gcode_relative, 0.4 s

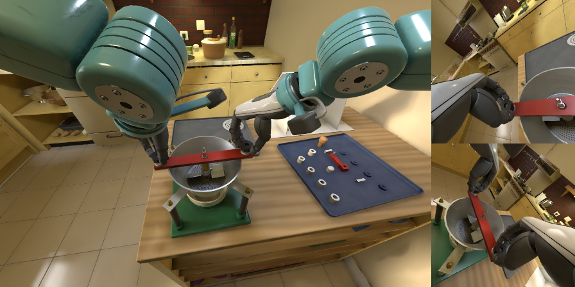R 438 -61 1061, -1 0 -100, 71 70 -1, 21, tips 15 29 124, 24 65 125, 6 66 125. L 400 132 1062, 0 0 -100, -72 -70 0, 22, tips 16 -29 124, 23 -66 125, 6 -65 125. Base. Camera 180 3 1299, 74 2 -67, 3 -100 0

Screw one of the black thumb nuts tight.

T1 G91 G1 X-0.4 Y0.9 Z0.0 A-0.1 B0.0 C-44.3 S6.6
T2 G91 G1 X-0.2 Y-0.8 Z-0.1 A0.0 B0.0 C-44.3 S6.8
T2 M100 (thumb) -0.1 1.6 1.0
